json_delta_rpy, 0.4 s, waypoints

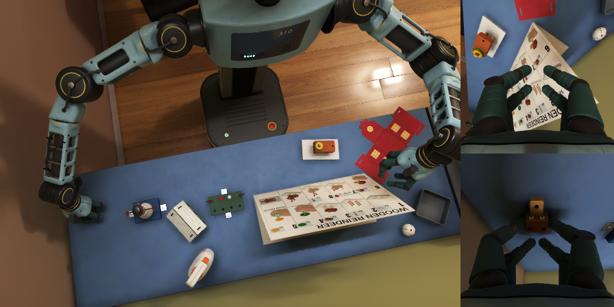R 449 -649 766, 29 -3 -96, 10 100 0, 31, tips 19 -24 131, 19 23 132, -19 10 131, -19 -10 131. L 515 283 971, 16 -22 -96, 86 51 3, 17, tips 18 17 131, 19 -16 131, -19 -17 131, -19 16 131. Base. Camera 529 -186 1869, -18 4 -98, 19 98 0

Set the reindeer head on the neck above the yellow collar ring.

{"right": {"position": {"x": 0.0, "y": -0.1, "z": -0.1}, "grip": 0.13, "thumb": {"thumb_x": 0.0, "thumb_y": 6.0, "thumb_z": -1.0}, "index": {"index_x": 0.0, "index_y": -9.0, "index_z": -2.0}, "middle": {"middle_x": 0.0, "middle_y": -9.1, "middle_z": -2.8}, "ring": {"ring_x": 0.0, "ring_y": 7.9, "ring_z": -2.8}}, "left": {"position": {"x": 0.0, "y": -0.1, "z": 0.0}, "rotation": {"roll": -0.1, "pitch": 0.0, "yaw": 0.0}, "index": {"index_x": 0.0, "index_y": 0.0, "index_z": 0.3}, "middle": {"middle_x": 0.0, "middle_y": -0.1, "middle_z": 0.0}, "ring": {"ring_x": 0.0, "ring_y": 1.0, "ring_z": 0.1}}}
